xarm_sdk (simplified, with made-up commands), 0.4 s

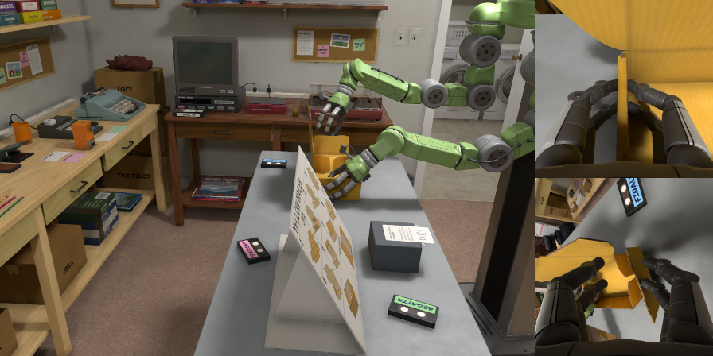R 642 -133 1023, 47 40 -79, -40 -70 -59, 53, tips 19 -35 147, 18 34 147, -18 35 147, -18 -34 146. L 679 145 913, 74 -3 -67, -12 -99 -8, 3, tips 19 9 144, 18 -10 145, -18 -8 143, -18 11 144. Base. Camera 961 1432 1522, -6 -91 -40, -100 6 1
right.set_servo_cartesian([642.3, -133.4, 1022.9, -143.3, -9.9, -36.7])
right.set_gripper_position(354)
right.move_thumb(18.6, -34.5, 146.8)
right.move_index(18.4, 34.1, 146.6)
right.move_middle(-18.4, 34.9, 146.8)
right.move_ring(-18.4, -33.9, 146.5)
left.set_servo_cartesian([679.0, 144.8, 912.6, -173.2, -47.7, -11.7])
left.set_gripper_position(17)
left.move_thumb(18.8, 9.0, 143.5)
left.move_index(18.4, -9.6, 144.6)
left.move_middle(-18.4, -7.5, 143.4)
left.move_ring(-18.4, 11.1, 144.3)
base.move(0.0, 0.0, 0.0)

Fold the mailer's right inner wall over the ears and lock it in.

right.set_servo_cartesian([640.8, -181.9, 1016.0, -149.0, -18.9, -24.4])
right.set_gripper_position(407)
right.move_thumb(18.6, -38.1, 146.8)
right.move_index(18.4, 38.3, 146.5)
right.move_middle(-18.4, 38.9, 146.9)
right.move_ring(-18.4, -37.6, 146.4)
left.set_servo_cartesian([677.8, 144.0, 905.2, -170.8, -49.1, -12.6])
left.set_gripper_position(0)
left.move_thumb(18.3, -15.6, 127.8)
left.move_index(18.4, 30.2, 115.8)
left.move_middle(-18.4, 26.3, 118.2)
left.move_ring(-18.4, -28.8, 116.4)
